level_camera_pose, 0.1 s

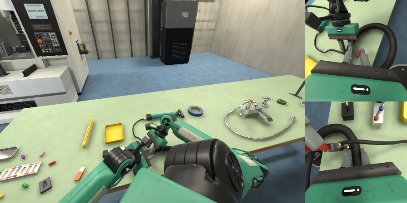R -27 617 452, -52 81 -28, -49 -1 87, 28. L -11 536 385, 49 63 61, 50 37 -78, 25. Camera 640, 0 54 84, 100 0 0
R493654363448581472451499587028 L497634346549563561550537422025

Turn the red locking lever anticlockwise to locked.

R493655363449581471450500587019 L496634348549563561550537422024
